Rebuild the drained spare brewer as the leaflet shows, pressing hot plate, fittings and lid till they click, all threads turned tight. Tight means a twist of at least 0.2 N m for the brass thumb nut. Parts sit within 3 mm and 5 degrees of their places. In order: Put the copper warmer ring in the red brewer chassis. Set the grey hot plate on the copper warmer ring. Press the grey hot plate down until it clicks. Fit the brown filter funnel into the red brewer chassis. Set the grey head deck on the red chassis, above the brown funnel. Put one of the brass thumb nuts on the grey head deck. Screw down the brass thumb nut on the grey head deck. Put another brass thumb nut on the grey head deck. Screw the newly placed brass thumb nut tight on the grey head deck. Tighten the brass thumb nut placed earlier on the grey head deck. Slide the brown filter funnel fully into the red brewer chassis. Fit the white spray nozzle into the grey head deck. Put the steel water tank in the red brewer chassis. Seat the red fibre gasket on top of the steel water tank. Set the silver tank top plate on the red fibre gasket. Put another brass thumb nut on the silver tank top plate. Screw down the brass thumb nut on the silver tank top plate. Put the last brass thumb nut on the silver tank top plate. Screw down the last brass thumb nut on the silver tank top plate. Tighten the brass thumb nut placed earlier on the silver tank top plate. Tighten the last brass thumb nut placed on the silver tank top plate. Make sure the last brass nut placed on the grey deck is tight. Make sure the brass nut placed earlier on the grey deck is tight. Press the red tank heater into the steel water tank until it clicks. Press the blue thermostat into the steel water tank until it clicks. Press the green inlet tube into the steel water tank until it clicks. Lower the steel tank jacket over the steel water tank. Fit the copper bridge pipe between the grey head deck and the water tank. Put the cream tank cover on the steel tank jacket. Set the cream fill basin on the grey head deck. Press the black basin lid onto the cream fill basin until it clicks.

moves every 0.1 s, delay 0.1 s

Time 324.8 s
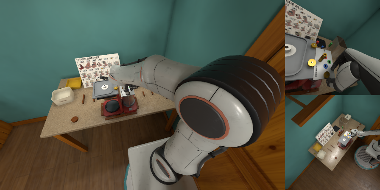C550 R480642378500600500528500596018t519539676i521595678m509562605r486557594l470555584e532530272

R477499507t504502500i500499500
R481500496501500500500t505504500m499500501
R487500480t504505500
R500499476t501501500
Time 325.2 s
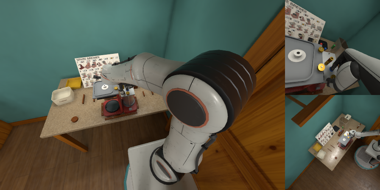C550 R471642377500600500528500596018t522539677i522594678m508561605r486557594l470555584e528531276

R514498485t499500500
R523500492i501500500
R528501492i500496499
R523500502i500492498
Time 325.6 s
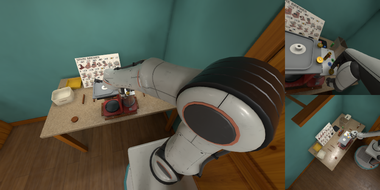C550 R476642372500600501528499596021t521539677i522601679m508562606r486557594l470555584e532530271

R514499518i499492498
R500500523i499498500
R487500515i500501500
R480499508
